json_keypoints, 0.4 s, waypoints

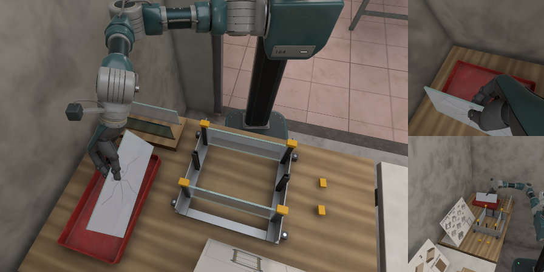R 578 -467 182, 68 32 -66, -5 -88 -47, 0, tips 15 40 124, 20 55 125, 5 54 125, -12 53 122, -27 52 109. Camera 766 -203 731, -48 -8 -87, -6 100 -6
{"arm": {"points": [496.8, -505.0, 261.1, 578.9, -458.1, 186.5, 578.0, -475.7, 177.1], "thumb": [15.5, 40.4, 124.0], "index": [20.1, 55.2, 125.4], "middle": [4.6, 54.1, 125.3], "ring": [-12.0, 52.7, 122.0], "little": [-26.8, 51.7, 108.6]}}

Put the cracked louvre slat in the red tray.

{"arm": {"points": [503.0, -532.6, 217.8, 588.4, -492.6, 142.9, 585.3, -509.6, 132.9], "thumb": [18.1, 64.5, 113.3], "index": [19.7, 40.9, 119.4], "middle": [4.8, 47.5, 122.1], "ring": [-11.7, 50.7, 121.3], "little": [-26.8, 51.5, 108.5]}}
